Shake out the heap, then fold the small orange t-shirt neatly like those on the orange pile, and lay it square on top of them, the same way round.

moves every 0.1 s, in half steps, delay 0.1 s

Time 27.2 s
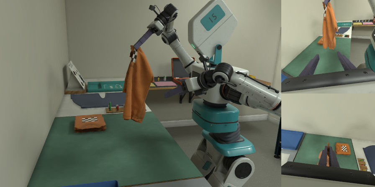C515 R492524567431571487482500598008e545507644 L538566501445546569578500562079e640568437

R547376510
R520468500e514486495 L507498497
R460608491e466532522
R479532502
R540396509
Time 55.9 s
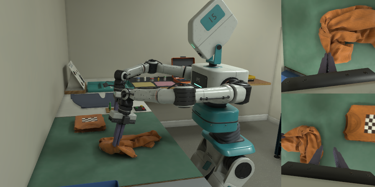C515 R464628581488599489481508598044e519556647 L471638517475596491582526550003e546562477

R494528474504502501500
R491532469504502501500
R492536467506500502500
R490536466506500502496
R491536464506502502500
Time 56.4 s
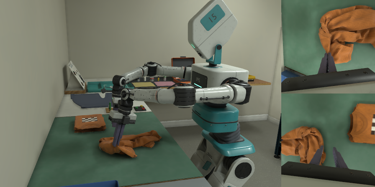C515 R462636574488599493481504598041e517560637 L471638517475596491582526550003e546562477

R492536467
R495540476503500502500
R496542485
R499538492
R500528497500500500500
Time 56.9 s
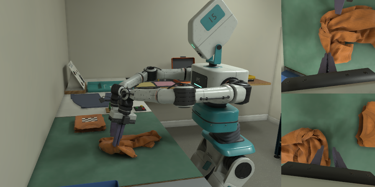C515 R461646567487599497482500598037e517566625 L471638517475596491582526550003e546562477

R500514500
R500504500
hold
hold
R500502500
R500506500
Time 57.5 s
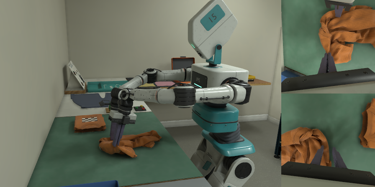C515 R461650566487599497482500598037e517568624 L471638517475596491582526550003e546562477

R500510500
R500510500
R500510500
R500512500
R500512500
